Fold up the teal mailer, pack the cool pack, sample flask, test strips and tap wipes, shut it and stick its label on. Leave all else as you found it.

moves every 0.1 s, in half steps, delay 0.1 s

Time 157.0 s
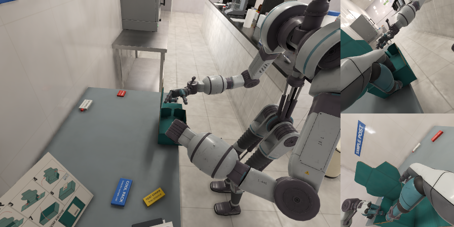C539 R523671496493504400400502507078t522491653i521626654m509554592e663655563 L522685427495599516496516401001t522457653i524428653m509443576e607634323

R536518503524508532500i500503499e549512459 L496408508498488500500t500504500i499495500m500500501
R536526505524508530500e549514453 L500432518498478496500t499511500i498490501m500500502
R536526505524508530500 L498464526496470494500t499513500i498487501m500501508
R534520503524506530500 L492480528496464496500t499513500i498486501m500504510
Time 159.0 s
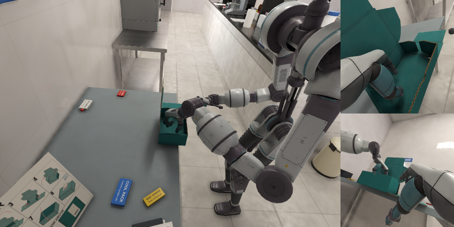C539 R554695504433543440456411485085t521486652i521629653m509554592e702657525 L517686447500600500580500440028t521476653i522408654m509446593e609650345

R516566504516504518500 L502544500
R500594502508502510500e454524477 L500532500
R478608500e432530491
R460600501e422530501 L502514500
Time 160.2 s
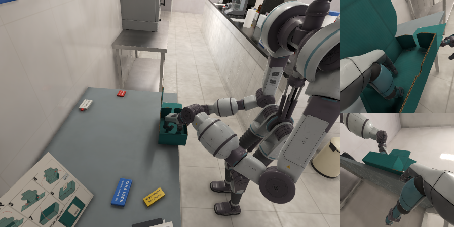C539 R541719506426541446467409476085t521486652i521629653m509554592e679667518 L517692447499600501580501440028t521475653i522409655m509446593e612652345

R496500500
R496500502 Lt501500500
hold
hold
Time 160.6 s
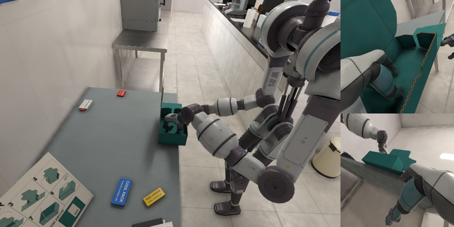C539 R540720506426541446467409476085t521486652i521629653m509554592e679667518 L517692447500600500580500440028t521475654i522408655m509446593e612652345

hold
Lt501500499
hold
R498500500
Li499498501
hold
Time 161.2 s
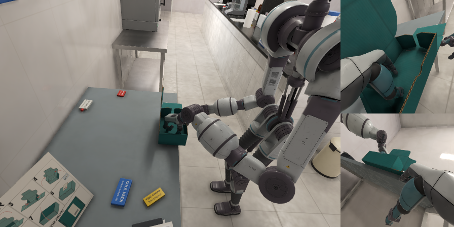C539 R540719506426541446467409476085t521486652i521629653m509554592e679667518 L517692447499600501580501440028t521476653i522409655m509446593e612652345

R498500500
Lt500500501
Li499497500
hold
Li499497500
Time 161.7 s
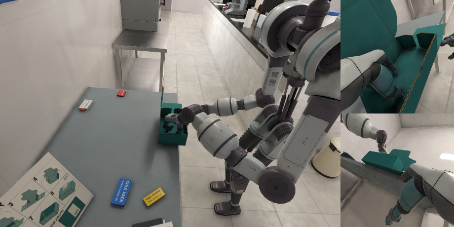C539 R540719506426541446467409476085t521486652i521629653m509554592e679667518 L517692447499600501580501440027t522475653i522409655m509446593e612652345

hold
Li499497500
hold
Li499497500
hold
hold
Lt500502500
Li499497501
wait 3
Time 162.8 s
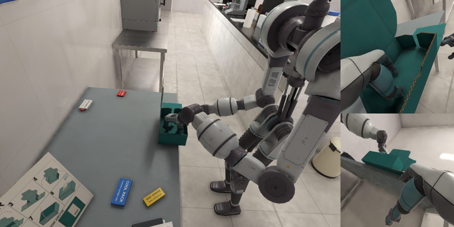C539 R540719506426541446467409476085t521486652i521629653m509554592e679667518 L517692447499600500580501440028t522476653i522409655m509446593e612652345

Lt499502500i499496500
hold
hold
Li499496500
hold
hold
Li499496501
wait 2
R498498500t500503501i500499500
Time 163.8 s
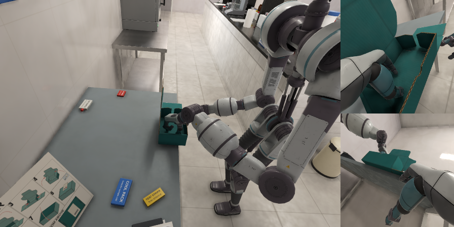C539 R540719506426541446467409476085t521486652i521629653m509554592e679667518 L517692447499600501580501440028t521476653i522409655m509446593e612652345

R496476504502494498500t500509501i500496501
R492452510504486494500t500512501i500494501
R490440516510478490500t500512500i500494500e507482586
R490440514514472488500t500511500i500494499 Li499495500
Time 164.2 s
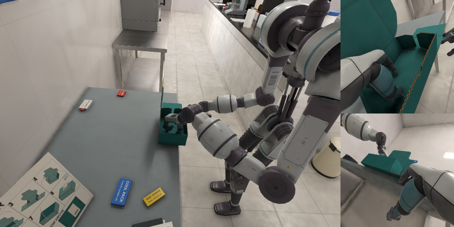C539 R539713507431544443466410472069t522497653i522619656m509554592e680666522 L517692447499600501580501440028t521476653i522409655m509446593e612652345

R488438512516468488500t500511500i500494498 Lt499503501
R488440506518468488500t500511500i500496498
R486444500518468490500t500511500i499495499
R484448494518466492500t500511500i499494500e452468601
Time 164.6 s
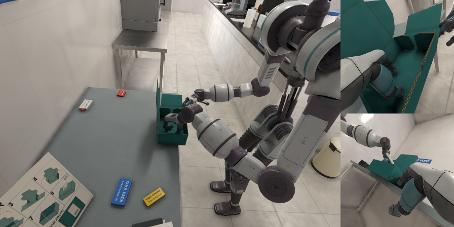C539 R538701508449557436467418453049t522511653i522607654m509554592e678660544 L517692448500600500580501440029t521475653i521406655m509446593e612651345

R482450490518468494500t500511500i499492500e443466597 Li500499500
R482450490520468494500t500510500i500491500e439464589
R484450488524470494500t500509500i501491500
R482446488526472496500t500501500 Lt499504500i500500501
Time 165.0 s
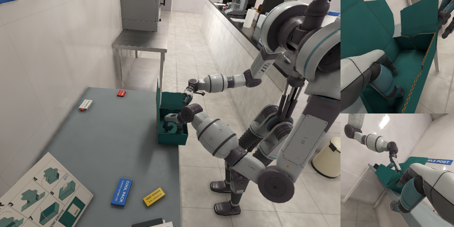C539 R536691506466569436476428436030t522524653i522594654m509554592e667654564 L517692448500600500580500440029t521475654i521406655m509446593e612652345

R482446484528474498500t500501500i500496500
R482446484528476498500t500498500i499500500 Li500501500
R484442480528478498500t500508499i500493499m500500499 Li500501500
R486440476526480498500t501519496i502482496m500500496
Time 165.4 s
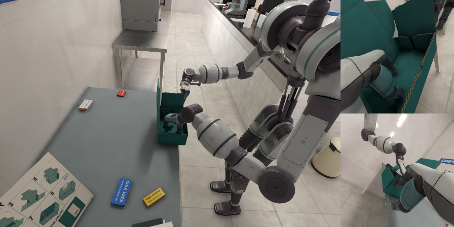C539 R533681503478581446487443419026t522525653i522589654m509554592e654645578 L517692448499600500580501440030t521477653i521406655m509446593e612652345

R488438472522484500500t502527493i504475493 Lt500502500i500502500
R488442468520488500500t500494502i499508502m500500502
R489452460518490498500t499485504i497521505m500500503 Lt500501500
R489468450518494498500i496524505 Li500502500
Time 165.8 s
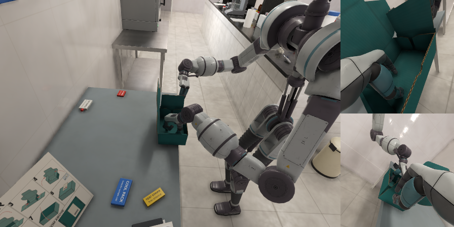C539 R531669498484590458496457410007t522538652i524578653m509554591e641638585 L516692448499600501580501440030t521477653i521407655m509446593e612652345

R487484444516496500500i498514501m500501501
R485496442514498500500 Lt500500501i500503500
R483512448510500498500
R479530456504500496500
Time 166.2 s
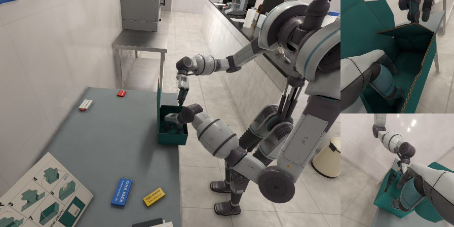C539 R529666487486594469498468405025t521528653i522592655m509555593e630638584 L517692448499600500580501440030t521477654i521407655m509446593e612652345

R476544468496498494500i499503500 Lt501500500i501504499
R474546478494496492500i499500500
R480538482508496490500i500498500
R486522480524498492500t500503499i500498499 Li500503500
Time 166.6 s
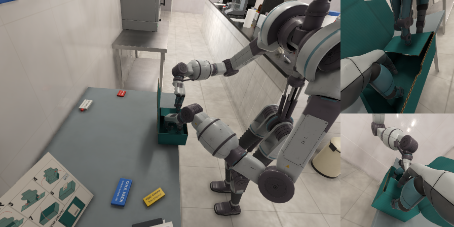C539 R525675481491594467498467406028t521527654i521596655m509555593e624642577 L517692447500600500580500440029t521476654i522408654m509446593e612652345

R492516482534500495500t501514498i502488498m500500498 Lt501500500
R496518484538500497500t501524495i503479496m500499496 Li500502500
R498522486540500499500t502536490i504470492 Lt501499499
R498524486540500499500m500500496
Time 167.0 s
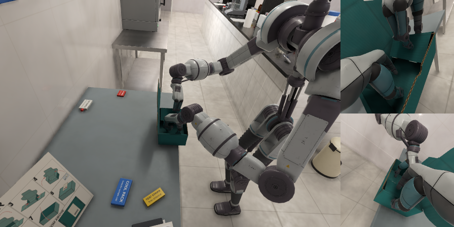C539 R523678480495599491498491400017t522530653i523582653m509554590e614640575 L517692447499600500580500440029t520478653i522410654m509446593e612651345

R500526484540500499500t501521494i501493498m500500496 Lt502497500i500499501
R500526484540500499500t500509498i499503501m500500496 Lt502498500
R500528484538500499500t500502500i498510503m500500496 Li499496501
R498530488538500499500t500499501i498511503m500500496 Lt502498500i499495500
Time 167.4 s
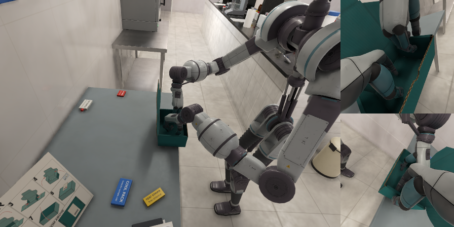C539 R523682480495598519498519402006t522538651i524575651m509554585e604638571 L517692447499600500580501440026t521476653i522413654m509446593e612651345

R498530490540500499500t500497501i498509502m500500496 Li499494501
R498526494538500499500t500497500i499507501m500501497 Li499493501
R498516496524500500500t500503500i500500501m500501500 L500514500t502499501i499493501
Rt500505500m500500503 Li499492501
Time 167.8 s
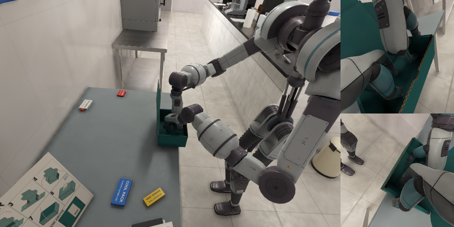C539 R523687479496590543498543410020t521530653i522587654m509555580e595639564 L517692447499600500580501440026t521475653i522412654m509446593e612652345

R500506500t500506500i500498500m500500504 Li499492501
Rt500506500m500500504 Lt501500500i499492500
Rt500508499i501495499m500500504
R500508502t501518497i502483497 Lt502501500i499493501
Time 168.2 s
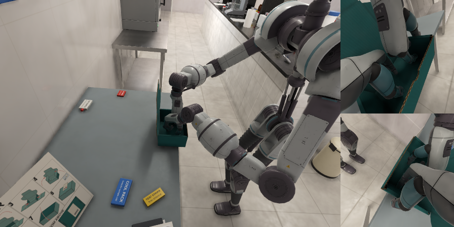C539 R523687479496590544498544410021t521530654i522588654m509555585e594638563 L517692447500600500580500440027t521475653i522408654m509446593e612651345

R500508504t503530492i505472492m500500499
R500508506t504538487i506464487m500500496
R500508506t503534488
R500508502t503528490i505475490m500500496
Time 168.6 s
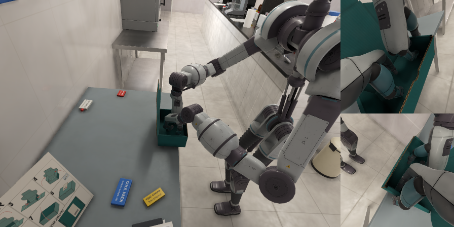C539 R523687480495590543498543410000t522542651i525570650m509555584e594638564 L517692447499600500580501440028t521476653i522408655m509446593e612651345

R500506500t503526490i503485494m500500497
R500506502m500501497
R502508504504500498500m500501498
R502508504i502483493
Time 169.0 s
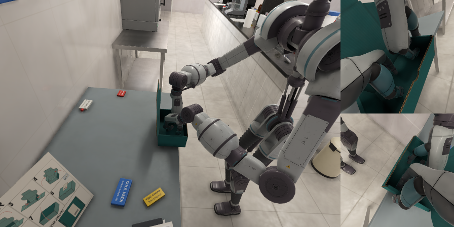C539 R523687481496590542498542409000t522544650i526570650m509555580e595638564 L517692447499600500580501440028t522476653i522408655m509446593e612651345

R502508506
Lt501501500
R500506508502500500500
R500504510494500500500 Li499495500
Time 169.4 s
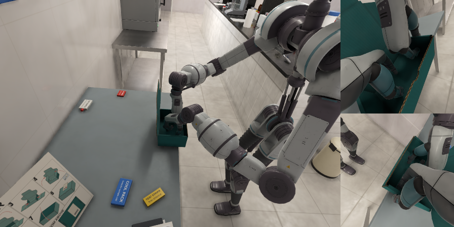C539 R523687481496591542498542409000t522544650i525570650m509556579e595638565 L517692447499600501580501440028t522476653i522408655m509446593e612651345

R500500512484500500500
R500498514478500500500t504523492
R500496514474500500500t504526491i504478491
R500494514472500500500
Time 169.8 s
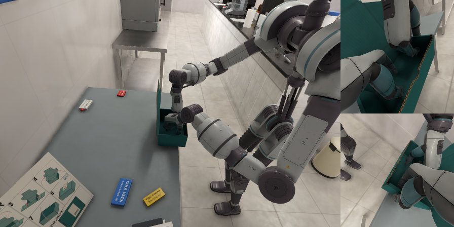C539 R523686482496596529498529404000t522545651i525570651m509557579e599638569 L517692448499600501580501439028t522475653i522407655m509446593e612652345

R500496512470500500500t504529489i504477491 Lt500501501i500499500
R500496512466500501500t504530488i504477490 Lt499496500i500506500m500500499
R502494512462500501500t504531487 Lt498491499i501513499m500501496
R502494514460502501500i501478489 Lt499486497i502517497
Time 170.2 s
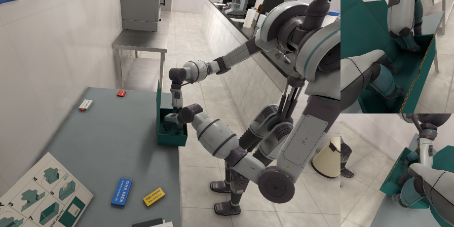C539 R523685482495599509499509400000t523544652i529568652m509558578e606638574 L517692448500600501580501440027t524473653i521406655m509446592e612652345

R502494514458502501500t503532486m500498501 Lt499491498i502513498m500500496
R500494512458502501500t504533486i502480490 Lt499500500i500504500m500500496
R500494510458500499500 Lt499506501i500497501m500500496
R498494510460500499500 Lt499507501i499495501m500500496
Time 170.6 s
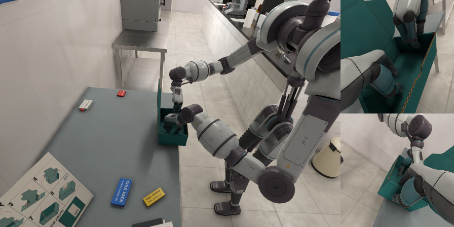C539 R524684483494598483498483401000t523542653i525566651m509558578e616639578 L517693448499600501580501440011t523464651i523419653m509446586e612652345

R498494510462502499500 Lt499508501i499493501
R498494506474502500500 Lt499508501i499493501m500499499
Li499492501m500499502
R500494500494500498500 Lt499507501m500500503
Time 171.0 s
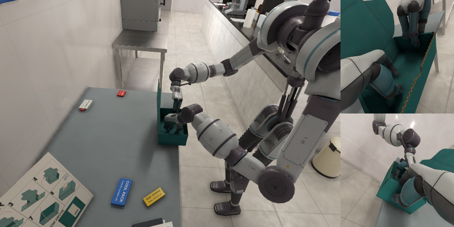C539 R523683484493593464499464407000t523542653i525568652m509557579e623642577 L517692448499600501580501440016t522468652i523417653m509446583e612652345

Lm500500504
Lm500500503
R500500500t505532487i504481491 Lt500504501i499493502m500500503
R500502500t504526490i502487494
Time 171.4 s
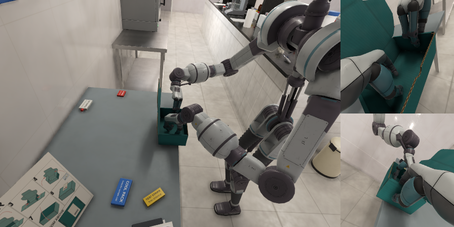C539 R523683484494593463498463407000t522543653i526568652m509557579e623642577 L517692448499600501580501440019t522471652i523417653m509446588e612652345

R502506500t503522492i500490495 Lm500500502
R502508500t501518494i498492496 Li499493501
R500510498t502516495i500494497
R500512498t502514496i500495498 Lm499500501
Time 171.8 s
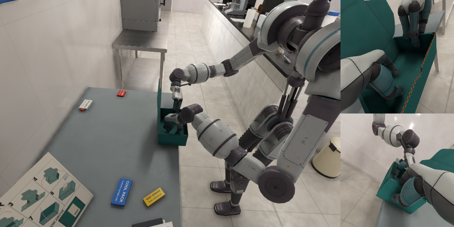C539 R523684484494593463498463407000t523543653i526569652m509557579e623642576 L517692448499600500580501440021t522472652i523415654m509446590e612651345

R500516498t502513496i500496498
R500516496506500498500t501512496 Lm500500501
R500516496514500498500i500497499
R500516494518500498500t501511497
